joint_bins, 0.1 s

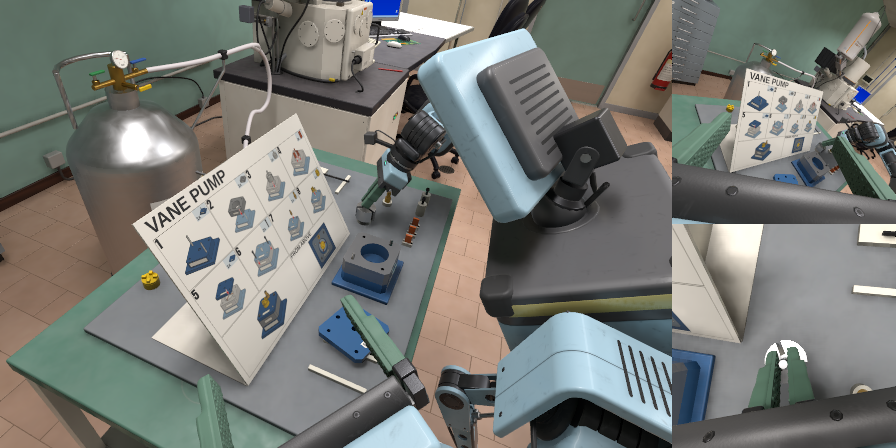R joints 131 52 -78 129 -99 86 58, 485 -175 74, 42 15 -90, 34 -94 0, 9. L joints 46 70 53 115 -59 78 10, 389 417 331, 71 -68 -16, -62 -72 32, 110. Torso joints 281. Base. Camera 312 562 588, 25 -74 -62, -92 -38 9

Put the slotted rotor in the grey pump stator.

128 128 128 128 128 128 128 0 128 128 128 128 128 128 128 255 128 128 128 128
